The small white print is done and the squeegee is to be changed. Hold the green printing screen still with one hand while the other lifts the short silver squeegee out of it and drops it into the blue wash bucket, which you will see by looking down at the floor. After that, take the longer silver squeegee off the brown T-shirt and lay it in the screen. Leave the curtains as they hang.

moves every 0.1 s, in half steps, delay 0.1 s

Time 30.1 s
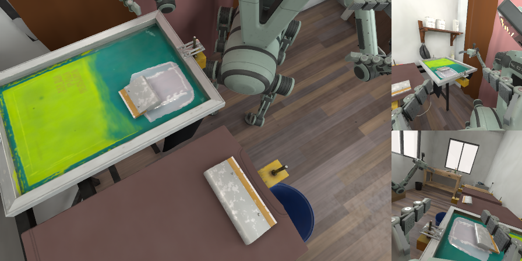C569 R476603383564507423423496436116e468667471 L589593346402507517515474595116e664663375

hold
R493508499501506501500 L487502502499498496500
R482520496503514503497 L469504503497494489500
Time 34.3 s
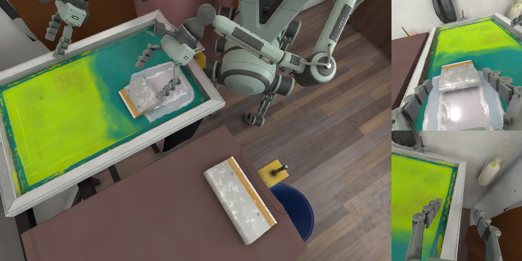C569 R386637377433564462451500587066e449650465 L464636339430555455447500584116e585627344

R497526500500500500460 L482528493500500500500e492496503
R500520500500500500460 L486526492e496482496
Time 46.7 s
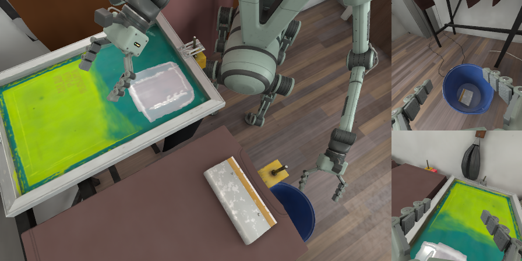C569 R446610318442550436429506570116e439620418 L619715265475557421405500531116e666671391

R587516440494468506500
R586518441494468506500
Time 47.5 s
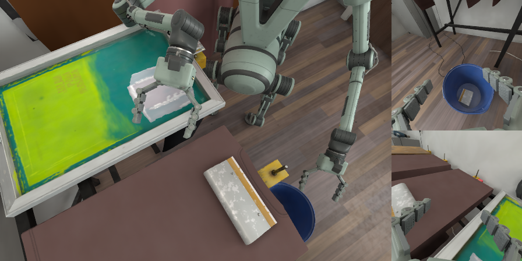C569 R485620292479544412403503525116e447628405 L619715265475557421405500531116e666671391

R576524448500464503500
R573524451501462501500
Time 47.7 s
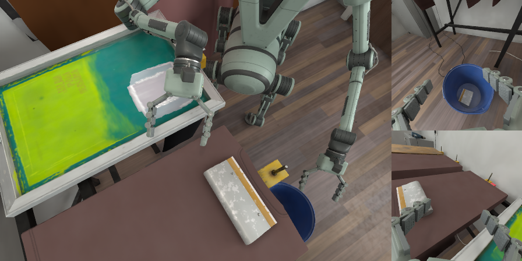C569 R493623286490544411401501511116e450629402 L619715265475557421405500531116e666671391

R569524453504462501500
R566524453506464503500
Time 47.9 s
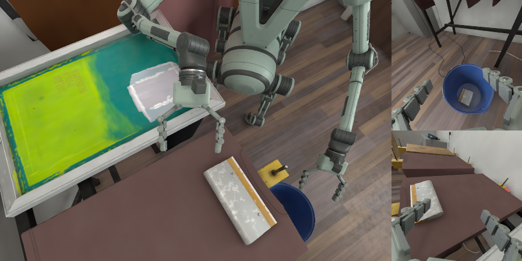C569 R501625281503545411400501497116e452629399 L619715265475557421405500531116e666671391

R565524454506464503500
R563522456506464503500
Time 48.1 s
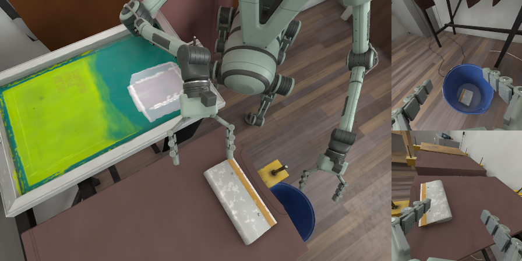C569 R509628276515547413401499483116e455628395 L619715265475557421405500530116e666671391

R562520457506466503500
R556518460507468504500
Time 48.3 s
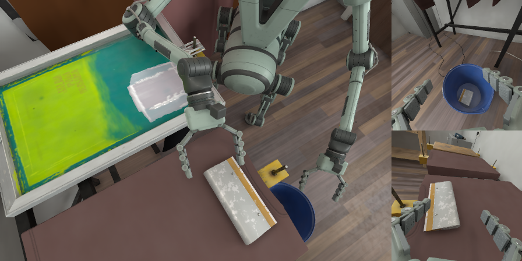C569 R516631271525549417405499470116e458627391 L619715265475557421405500530116e666671391

R549516464507468504500
R541512470507472504500
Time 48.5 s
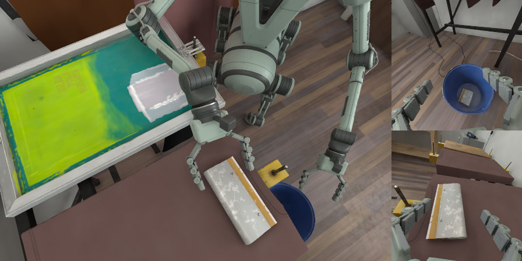C569 R522633267534552422409498459116e462625386 L619715265475557421405500530116e666671391

R531510474504480504500
R518506484503488503500
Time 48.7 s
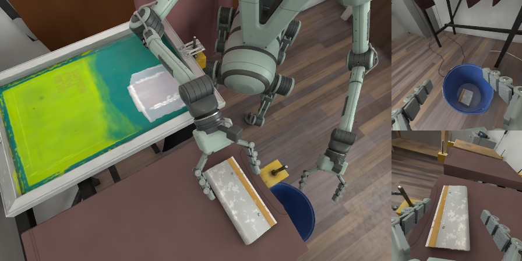C569 R526634264540554426413497451116e465624382 L619715265475557421405500530116e666671391

hold
hold
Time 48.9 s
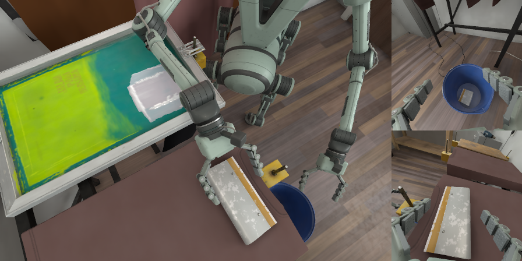C569 R527634263541555428414497449116e466623382 L619715265475557421405500531116e666671391

R503516494
R506534486
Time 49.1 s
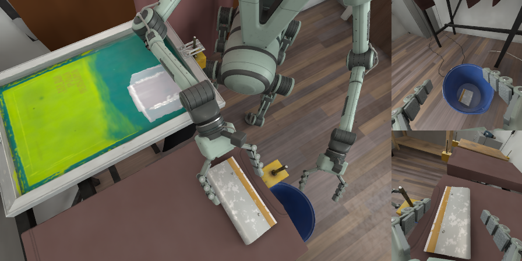C569 R527635263541555427414497449116e466624381 L619715265475557421405500531116e666671391

R508540483499502501500
R508534483
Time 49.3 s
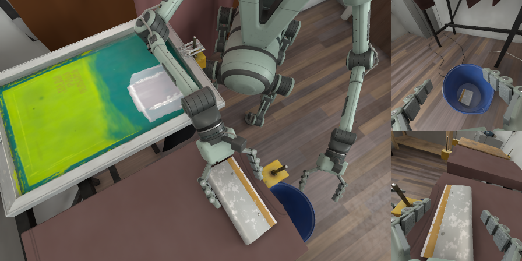C569 R528640261540555427414497450116e468626381 L619715265475557421405500531116e666671391

R508528486
R506522489
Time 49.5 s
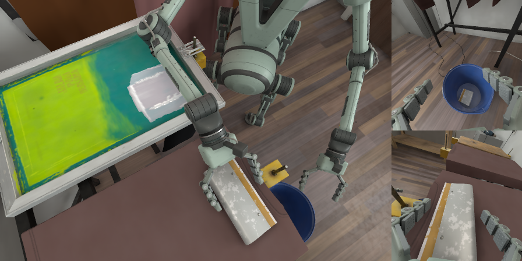C569 R529643259540555427414496450116e470627380 L619715265475557421405500531116e666671391

R504518493
R506512494
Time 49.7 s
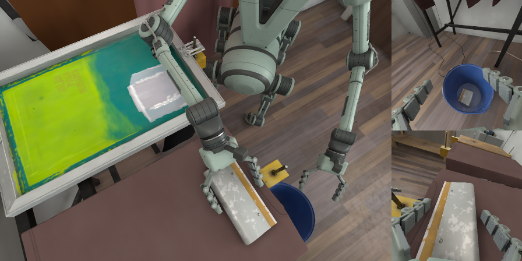C569 R529645258540555427413496450116e471628380 L619715265475557421405500531116e666671391

R501506496
hold
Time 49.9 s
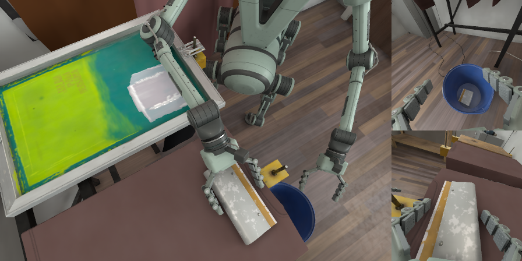C569 R530646258540555427413496450116e472628379 L619715265475557421405500531116e666671391

hold
R500500500500500500460
R500500500500500500460
R500500500500500500460
hold
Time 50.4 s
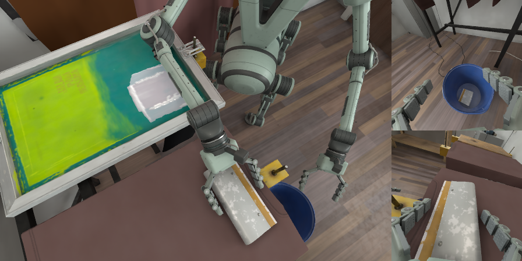C569 R530646258540555427413496450116e471628379 L619715265475557421405500531116e666671391

hold
R500500500500500500460
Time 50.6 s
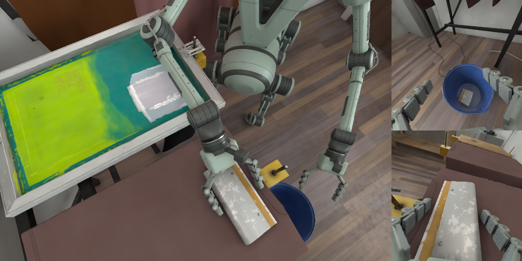C569 R530646258540555427413496450108e471628379 L619715265475557421405500531116e666671391

R500500500500500500460
R500500500500500500490
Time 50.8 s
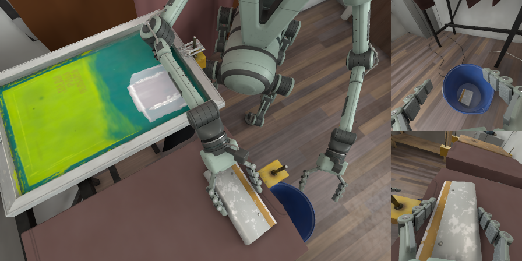C569 R530646258540555427413496450098e471628379 L619715265475557421405500531116e666671391

R500496500500500500490
R500480500500500500490
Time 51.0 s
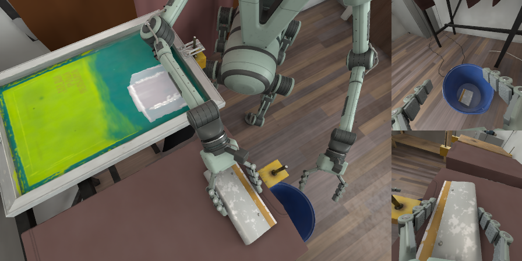C569 R530646258540555427413497450097e471628379 L619715265475557421405500531116e666671391

R499458501
R493436507
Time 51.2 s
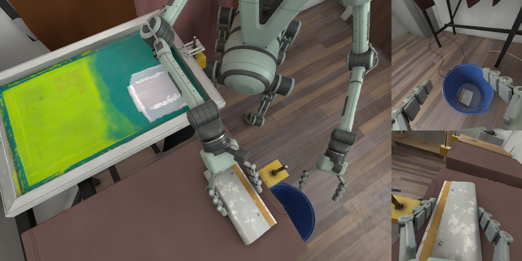C569 R530644258540555427413497450097e471626379 L619715265475557421405500531116e666671391

R485428516
R473436527 L500500500
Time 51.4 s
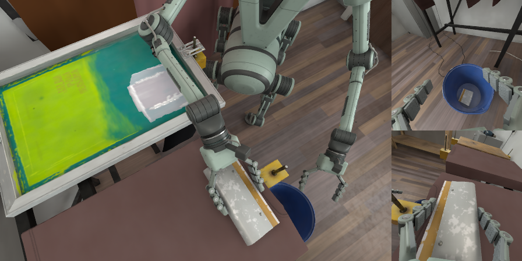C569 R528636259540555427413497450097e469623379 L619715265475557421405500531116e666671391

R468454530
R478476520
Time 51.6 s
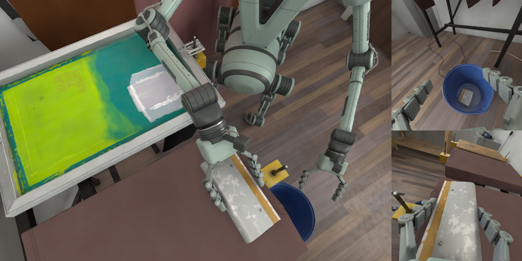C569 R525630262540555427413496450097e465621381 L619715265475557421405500531116e666671391

hold
hold
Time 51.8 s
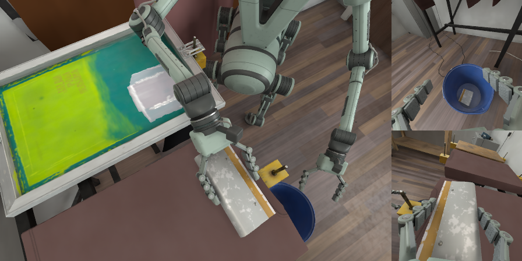C569 R523628264540555427413497450097e464621382 L619715265475557421405500531116e666671391

hold
R480498514
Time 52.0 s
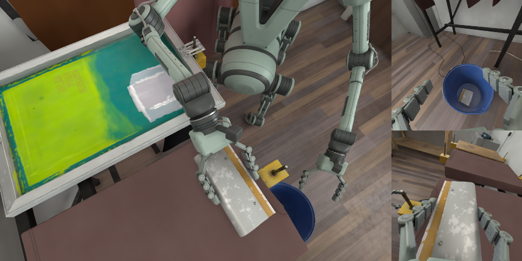C569 R523628264540555427413497450097e464621382 L619715265475557421405500531116e666671391

R459498527501500501500
R444500537
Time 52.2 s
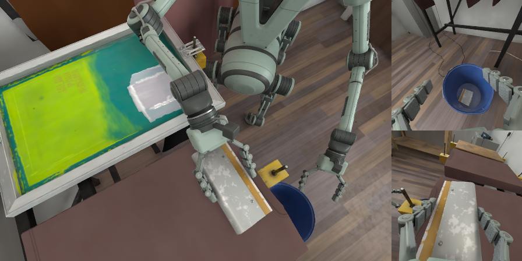C569 R519628267540555427413496450097e461621385 L619715265475557421405500531116e666671391

R441502543
R430502549
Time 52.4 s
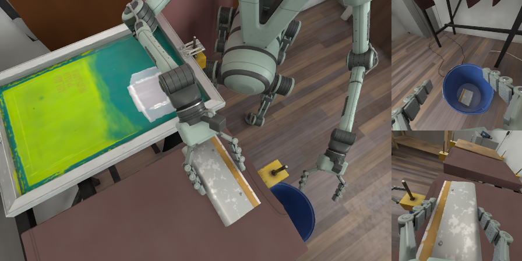C569 R512628271540556427413496450097e456622390 L619715265475557421405500531116e666671391

R423500553503500500500e450496560
R420502556e451494564
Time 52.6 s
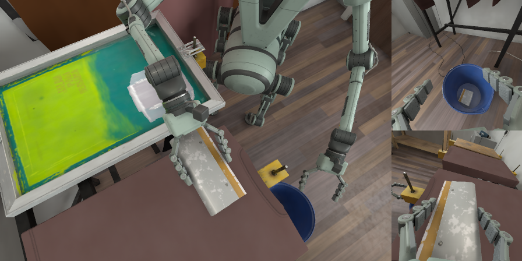C569 R504629277540556427413497450097e450621397 L619715265475557421405500531116e666671391

R417500556e455496568
R417500556
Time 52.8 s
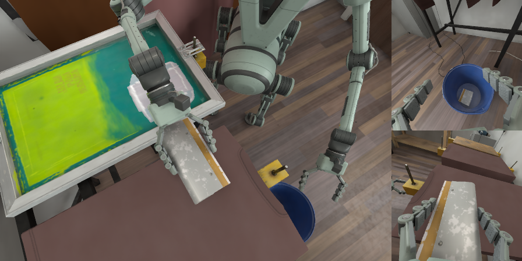C569 R494629283540556427413497450097e445621405 L619715265475557421405500531116e666671391

R418502557
R417502559
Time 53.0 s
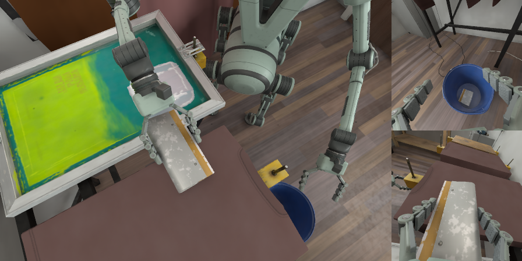C569 R485629290540556428413497450097e441621413 L619715265475557421405500531116e666670391

R416502557
R416502557
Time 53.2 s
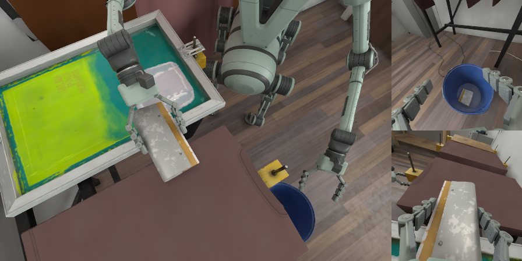C569 R476629296540556428413497450097e438620421 L619715265475557421405500531116e666671391

R417504556
R417504556
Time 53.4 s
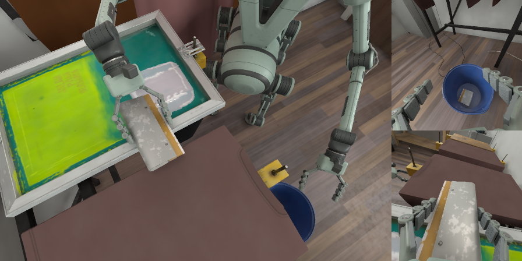C569 R467630303540556428413497450097e435619428 L619715265475557421405500531116e666670391

R417506556
R418508557
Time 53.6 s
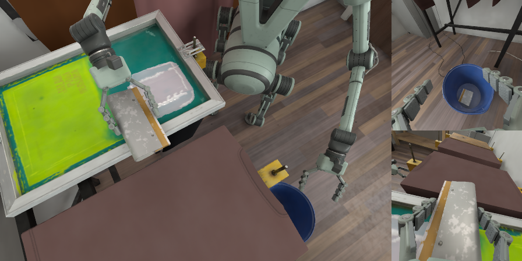C569 R457630309540556428413497450097e434618436 L619715265475557421405500531116e666670391

R421510557
R427514551
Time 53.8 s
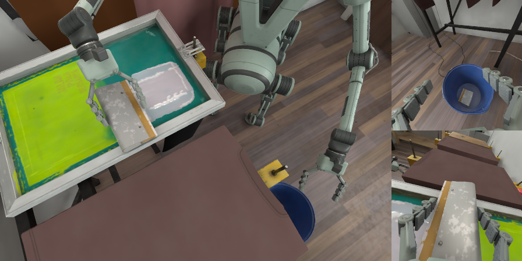C569 R449632315540556428413497450097e433616442 L619715265475557421405500531116e666670391

R437518547499500501500
R451526539497502500500
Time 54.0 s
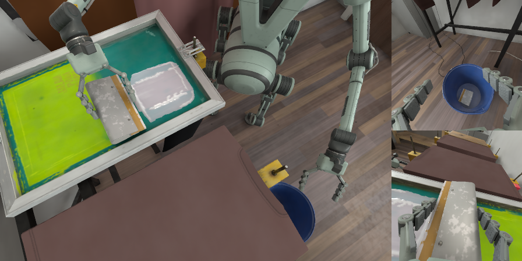C569 R441634321540556427414497450097e432614448 L619715265475557421405500531116e666670391

R466532529
R483538514
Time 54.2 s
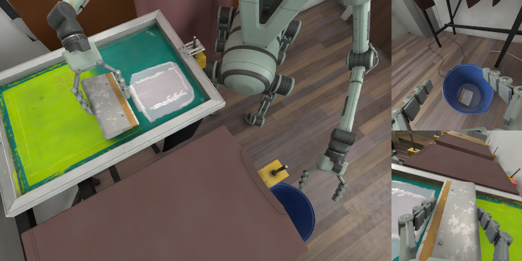C569 R437637324540555426413496451097e432613452 L619715265475557421405500531116e666670391

R494538503
R500530500
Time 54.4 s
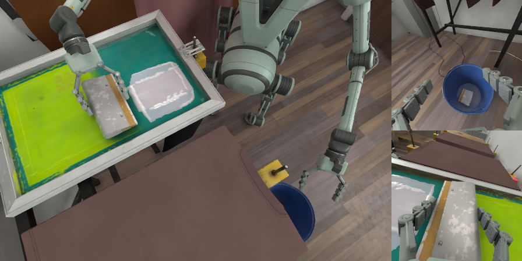C569 R437642324540555427413497451097e432614452 L619715265475557421405500531116e666671391

R501520501
R501508501
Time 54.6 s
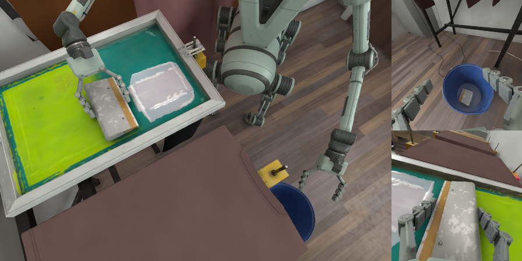C569 R437644324539555426413497451097e432615452 L619715265475557421405500531116e665671391

R500502500
hold
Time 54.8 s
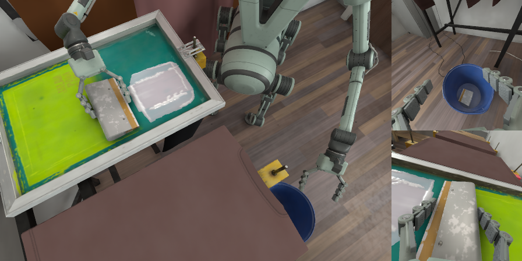C569 R437645324539555427413497451097e432615452 L619715265475557421405500531116e665671391

hold
R500498500500500500519
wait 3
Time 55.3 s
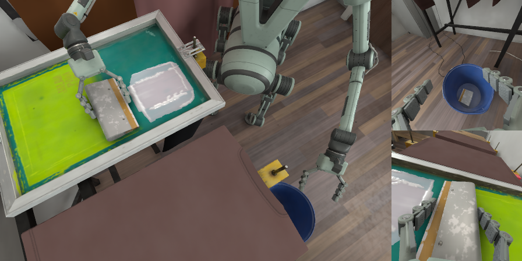C569 R437645324539555427413497451097e432615452 L619715265475557421405500531116e665671391

hold
R501502501
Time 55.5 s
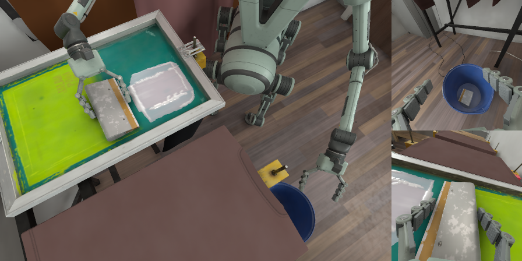C569 R437644324539555426413496451109e432615452 L619715265475557421405500531116e665671391

hold
hold
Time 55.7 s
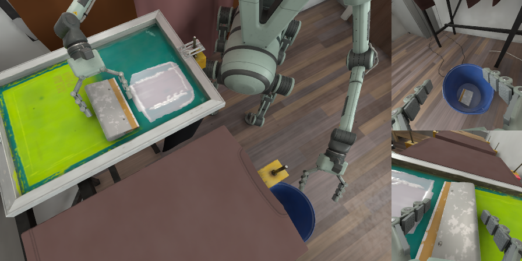C569 R437645324539555427413496451116e432615452 L619715265475557421405500531116e665671391

R500496500
R499474501
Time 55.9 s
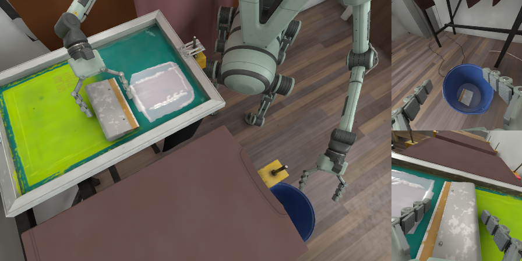C569 R437645324539555427413497451116e432615452 L619715265475557421405500531116e665671391

R499448501
R499424504
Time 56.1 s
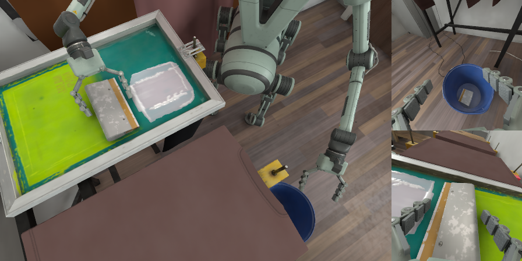C569 R437641325539555427413497451116e432613452 L619715265475557421405500531116e665671391

R497414506
R496412507
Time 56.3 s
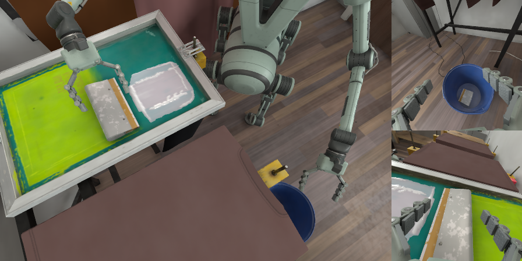C569 R436632325539555427413496451116e432611452 L619715265475557421405500531116e665671391

R497416506
R497430506
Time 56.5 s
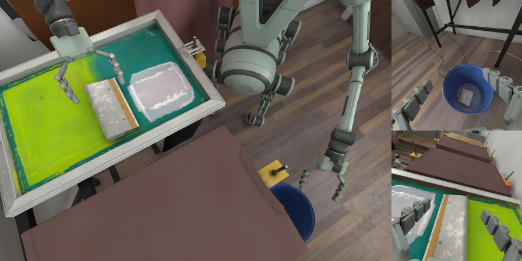C569 R436622326539555427413496451116e432610450 L619715265475557421405500531116e665671391

R499446504
R499472501
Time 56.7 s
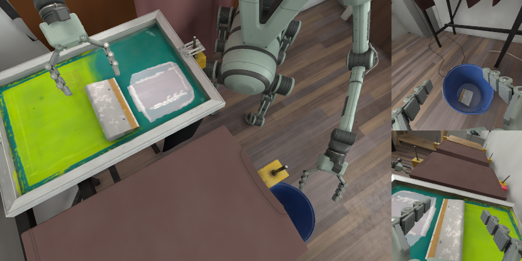C569 R436615327539556427413497451116e431609449 L619715265475557421405500531116e665671391

R500492500
hold
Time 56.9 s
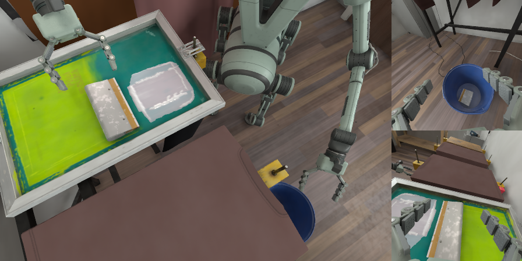C569 R436612327539556427413496451116e431609448 L619715265475557421405500531116e665671391

hold
hold
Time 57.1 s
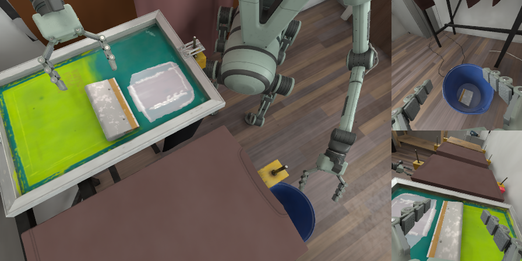C569 R436612327539555427413497451116e431609448 L619715265475557421405500531116e665671391

hold
hold
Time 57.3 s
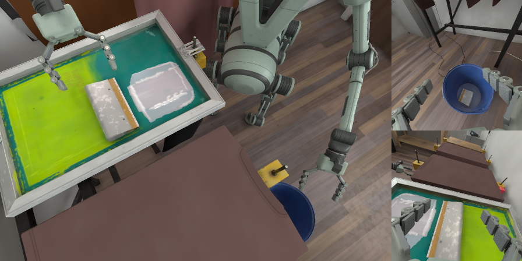C569 R436612327539555427413497451116e431609448 L619715265475557421405500531116e665671391

hold
hold
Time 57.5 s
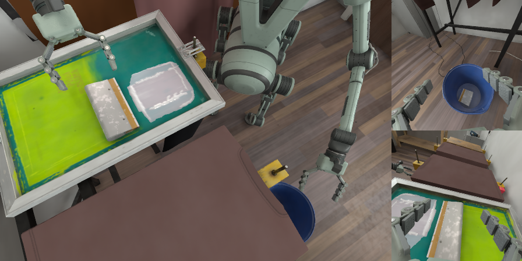C569 R436612327539555427413497451116e431609448 L619715265475557421405500531116e665671391

hold
